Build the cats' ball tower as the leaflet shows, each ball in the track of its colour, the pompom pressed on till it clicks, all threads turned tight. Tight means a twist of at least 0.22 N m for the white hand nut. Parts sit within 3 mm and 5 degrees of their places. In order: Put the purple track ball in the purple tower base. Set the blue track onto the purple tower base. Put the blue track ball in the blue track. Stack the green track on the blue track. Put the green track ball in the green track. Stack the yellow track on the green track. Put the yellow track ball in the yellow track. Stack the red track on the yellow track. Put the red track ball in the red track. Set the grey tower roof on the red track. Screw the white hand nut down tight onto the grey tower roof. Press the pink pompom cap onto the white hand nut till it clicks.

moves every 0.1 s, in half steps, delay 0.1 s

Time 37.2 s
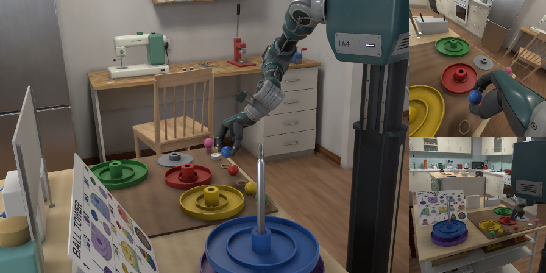C519 R511624582475593475430500571031t516521624i524568625m506568625r490542556l478542551e559568655

R510484388499460501500t501514497m500494498e464542448
R510488388499460501500t501515497i499492498
R510488388499460501500
R513488388499458501500
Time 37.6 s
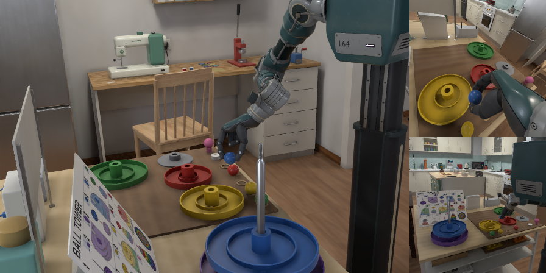C519 R512621559482593469413500549031t516522624i524568626m506568625r490543556l478542551e552577644

R513488388499458501500e464532435
R513488388500460500500e463528431
R510488388499460499500e465524428
R511490386497460500500e467520427
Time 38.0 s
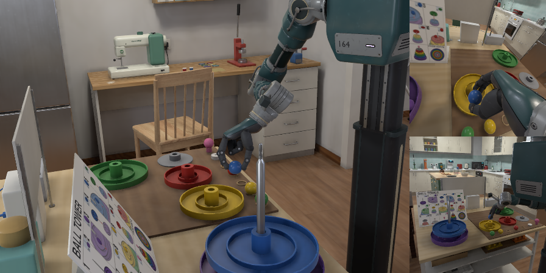C519 R515619533493593465402500519031t516522624i524568625m506568625r490543556l478542551e544586625

R513492388499460501500e467516427
R513494388499460501500e467512424
R513496388499460501500e469506424
R512502392499462501500e472504426
